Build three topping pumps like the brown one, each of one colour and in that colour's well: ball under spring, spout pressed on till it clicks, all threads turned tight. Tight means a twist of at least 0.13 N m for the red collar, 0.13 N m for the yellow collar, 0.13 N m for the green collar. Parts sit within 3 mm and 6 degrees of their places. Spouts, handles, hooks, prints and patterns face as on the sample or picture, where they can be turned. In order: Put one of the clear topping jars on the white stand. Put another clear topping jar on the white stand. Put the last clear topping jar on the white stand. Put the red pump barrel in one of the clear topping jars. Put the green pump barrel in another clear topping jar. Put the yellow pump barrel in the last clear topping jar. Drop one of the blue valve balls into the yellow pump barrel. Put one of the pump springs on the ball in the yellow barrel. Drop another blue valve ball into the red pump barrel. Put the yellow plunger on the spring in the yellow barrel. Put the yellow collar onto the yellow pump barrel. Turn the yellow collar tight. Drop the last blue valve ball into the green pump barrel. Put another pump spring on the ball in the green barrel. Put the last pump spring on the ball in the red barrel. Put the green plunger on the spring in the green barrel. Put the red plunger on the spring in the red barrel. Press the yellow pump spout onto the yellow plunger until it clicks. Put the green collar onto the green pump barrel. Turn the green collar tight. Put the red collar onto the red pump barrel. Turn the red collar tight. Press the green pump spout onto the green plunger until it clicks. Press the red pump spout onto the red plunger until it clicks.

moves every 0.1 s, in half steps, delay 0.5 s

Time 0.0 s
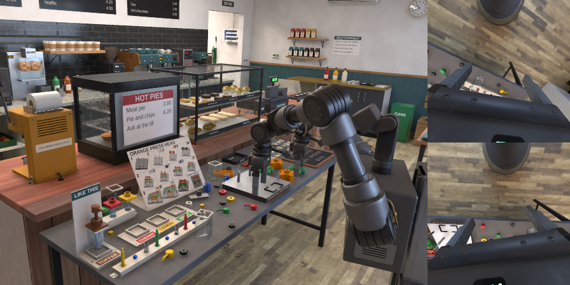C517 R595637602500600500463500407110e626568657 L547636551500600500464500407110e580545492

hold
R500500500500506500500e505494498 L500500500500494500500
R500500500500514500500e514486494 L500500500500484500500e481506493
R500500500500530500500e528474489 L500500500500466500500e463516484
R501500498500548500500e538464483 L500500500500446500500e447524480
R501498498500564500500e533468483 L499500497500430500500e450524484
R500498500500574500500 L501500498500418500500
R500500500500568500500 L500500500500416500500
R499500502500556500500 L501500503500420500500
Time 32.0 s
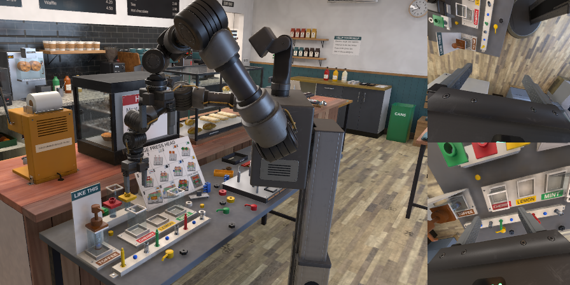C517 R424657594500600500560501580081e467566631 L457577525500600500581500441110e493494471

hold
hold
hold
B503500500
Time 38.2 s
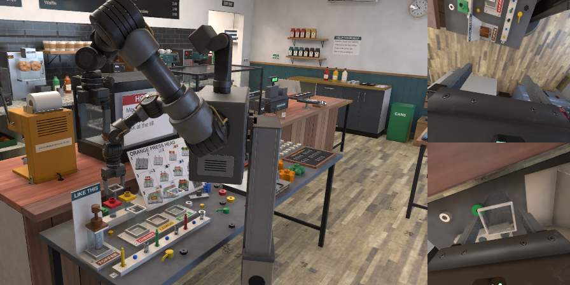C517 R384691654500600500567500574081e430585671 L408577526500600500581500441110e444496472

hold
hold
R502498501
R500488500
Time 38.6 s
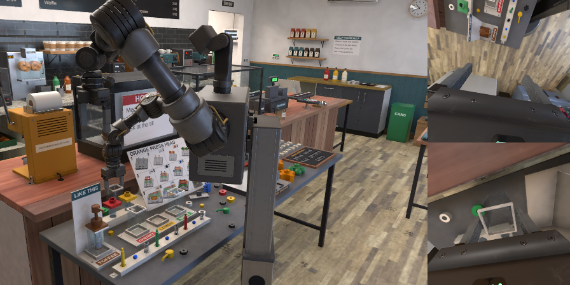C517 R384691654500600500567500574064e430585671 L408577526500600500581500441110e444496472

R500474500
R500452500
R503432499
R506414496
R511404492
R522398487501498498500
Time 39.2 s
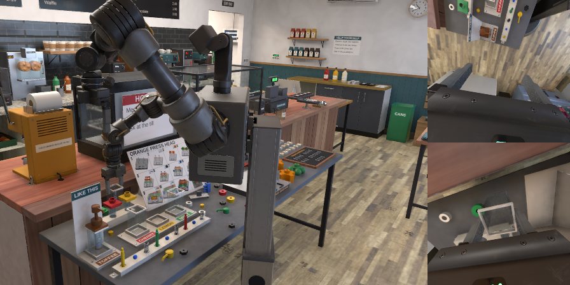C517 R384691654500600500567500574061e430584672 L408577526500600500581500441110e444496472

R535398480501496498500e519426525
R554414469e521436524
R571434458498496499500
R587464448
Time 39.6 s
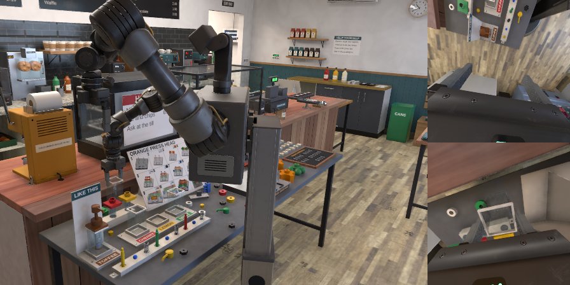C517 R384679654500600500567500574061e432576675 L408577526500600500581500441110e444496472

R594482442498496499500
R601496439
R599500438e499498497
R599510438501498498500
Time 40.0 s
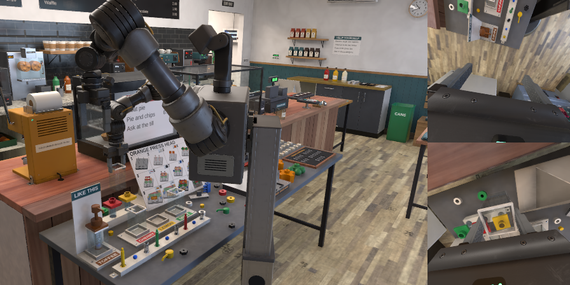C517 R392659649500600500566500575061e437561682 L408577526500600500581500441110e443496472

R598520440501496498500
R592540442
R584558449498496499500
R575572455
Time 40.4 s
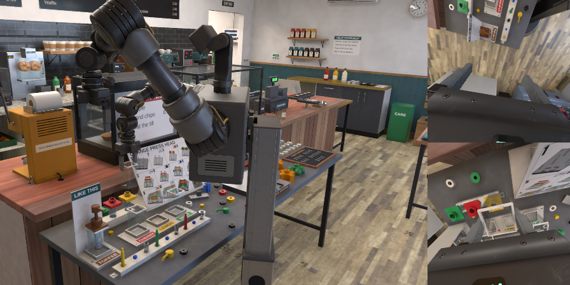C517 R407655640500600500564500577061e439560685 L408577526500600500581500441110e444496472

R568576458498496499500
R557570464e476566459
R543558473
R526542484
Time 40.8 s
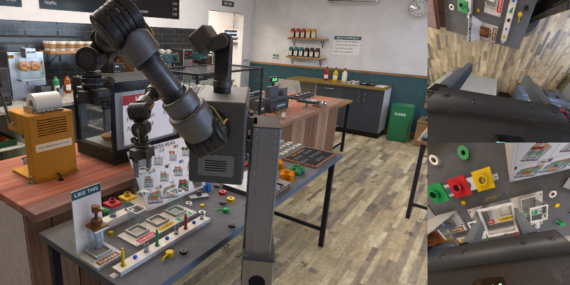C517 R426659628500600500563500578061e436563681 L408577526500600500581500441110e444496472

R515530492
R506520496
R504512497
R503508499
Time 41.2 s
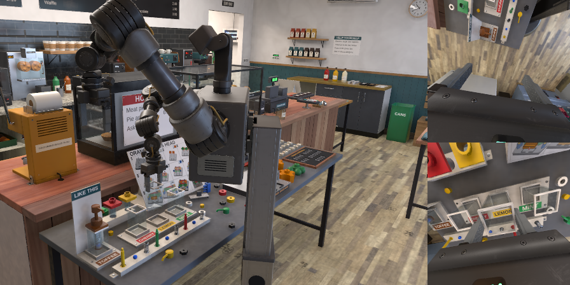C517 R439673620500600500561500579061e431577674 L408577526500600500581500441110e444496472

R500504500
hold
hold
hold
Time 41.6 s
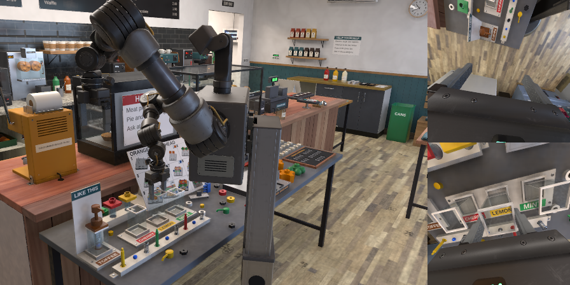C517 R443680618500600500561500579061e430584671 L408577526500600500581500441110e444496472

hold
hold
R499506502
R496512504502498501500
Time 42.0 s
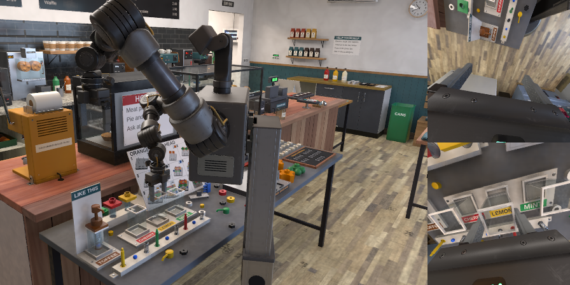C517 R443681618500600500561500579061e430584671 L408577526500600500581500441110e444496472

R495518506
R495520506
R498522504
R499520502
R500518500
R500514500
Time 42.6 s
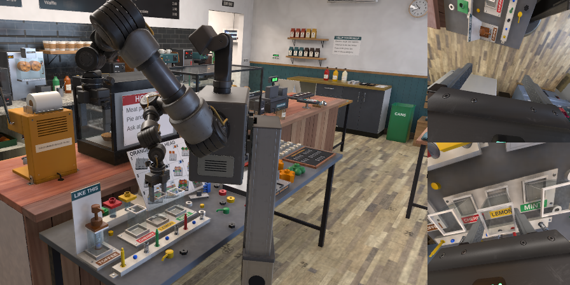C517 R443682618500600500561500579061e430585671 L408577526500600500581500441110e444496472

R500508500
hold
hold
hold
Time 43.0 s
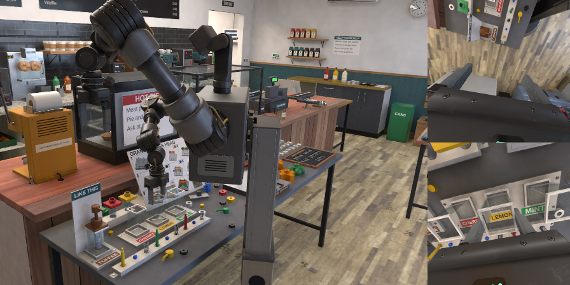C517 R442686619500600500560500580061e431588671 L408577526500600500581500441110e444496472

R501500498500500500520
R501500498500498500500
hold
hold
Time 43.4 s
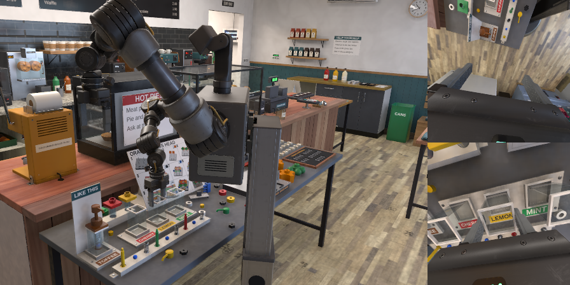C517 R442688619500600500560500580061e431590671 L408577526500600500581500441110e444496472

hold
hold
hold
R500488500
R500474500
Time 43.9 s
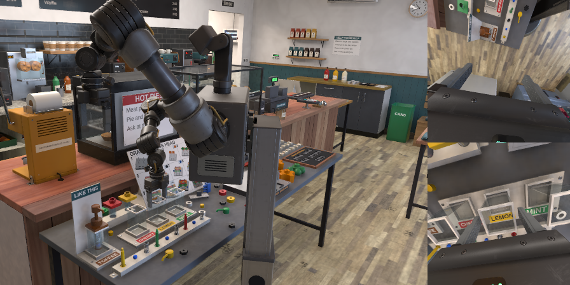C517 R442688619500600500560500580081e431590671 L408577526500600500581500441110e444496472

R497452501
R490442502500500500464
R469448500e493446501
R443468498e493454496
R412486496
R393496495
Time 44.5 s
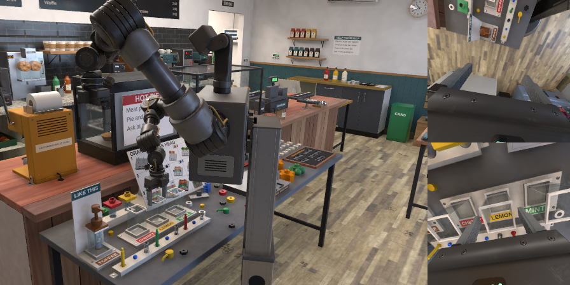C517 R442685619500600500560500580081e431588671 L408577526500600500581500441110e444496472

R383498497
R380500497
R383500497
R386500496
